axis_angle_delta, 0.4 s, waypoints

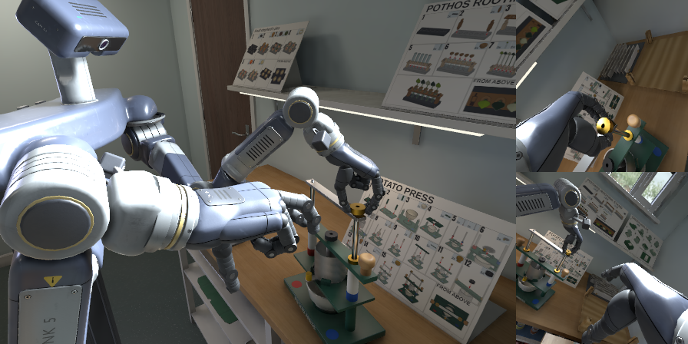R 380 -349 440, 36 24 -90, 84 34 43, 96, tips 15 -12 123, 24 105 124, 7 106 126, -10 40 66, -21 39 60. L 580 -96 353, -1 0 -100, -99 13 1, 25, tips 17 -29 124, 24 -69 125, 6 -68 125, -9 -40 61, -21 -39 55. Base. Camera 358 -678 675, 4 93 -37, 100 -6 -6

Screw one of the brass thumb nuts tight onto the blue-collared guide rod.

right position: 0.0 -0.1 0.0; gripper: 9.6; thumb: 0.0 0.0 0.0; index: 0.0 0.0 0.0; middle: 0.0 0.0 0.0; ring: 0.0 0.0 -0.1; little: 0.0 0.0 0.0
left position: 0.1 0.0 -0.1; rotation: 0.00 0.00 -1.00 54.2; gripper: 1.0; thumb: -0.2 -0.9 -0.2; index: -0.1 0.5 -0.1; middle: 0.0 0.5 -0.1; ring: -0.1 -0.1 -0.4; little: 0.0 -0.1 -0.3
base: 0.0 0.0 0.0
